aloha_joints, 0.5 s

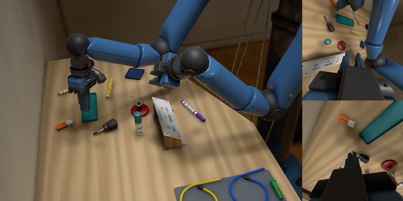R joints 10 30 89 9 -112 55, 616 -280 902, 15 12 -98, -86 -47 -19, 2. L joints -26 16 122 44 -102 13, 427 -122 1019, 4 -77 -63, -62 -52 59, 20. Torso joints 629. Base. Camera 958 630 1681, -43 -64 -63, -79 60 -7
[-0.455, 0.271, 2.122, 0.761, -1.781, 0.219, 0.21, 0.177, 0.529, 1.554, 0.154, -1.947, 0.955, 0.02, 0.629, 0.000, 0.000, 0.000]

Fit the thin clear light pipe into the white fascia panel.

[-0.505, 0.264, 2.062, 0.722, -1.707, 0.200, 0.21, 0.324, 0.116, 2.135, 0.511, -1.870, 1.396, 0.00, 0.629, 0.000, 0.000, 0.000]
